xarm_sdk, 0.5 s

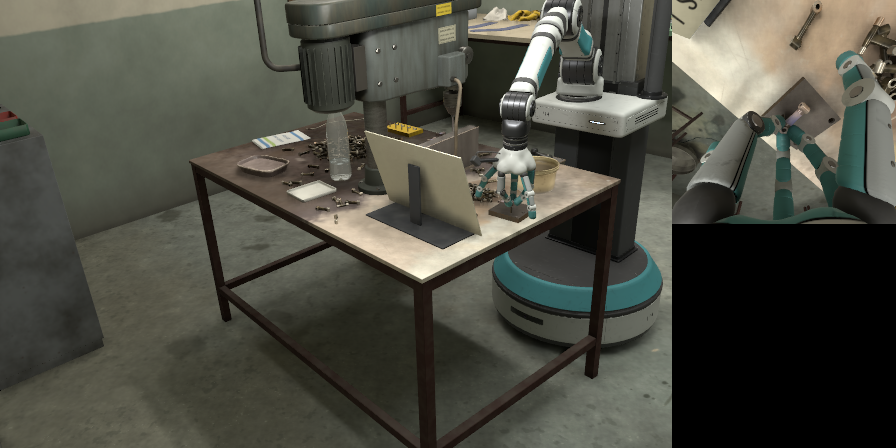R 694 209 50, -1 -3 -100, -100 7 1, 7, tips 0 -11 146, 89 -29 145, 6 10 147, -8 9 147, -89 -29 145. Base. Camera 1956 1125 728, -54 -73 -42, -77 63 -9
arm.set_servo_cartesian([693.8, 208.7, 49.8, 179.4, -2.0, -94.1])
arm.set_gripper_position(36)
arm.move_thumb(0.0, -11.2, 146.3)
arm.move_index(89.3, -28.5, 144.7)
arm.move_middle(5.9, 9.7, 146.9)
arm.move_ring(-7.5, 8.7, 146.6)
arm.move_little(-89.4, -29.1, 144.7)
base.move(0.0, 0.0, 0.0)

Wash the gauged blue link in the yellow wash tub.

arm.set_servo_cartesian([694.7, 208.0, 26.2, 179.6, -1.5, -94.2])
arm.set_gripper_position(0)
arm.move_thumb(1.0, 0.5, 139.5)
arm.move_index(89.0, -28.5, 144.9)
arm.move_middle(1.1, 2.2, 142.3)
arm.move_ring(-1.6, 0.2, 140.6)
arm.move_little(-89.0, -29.0, 144.9)
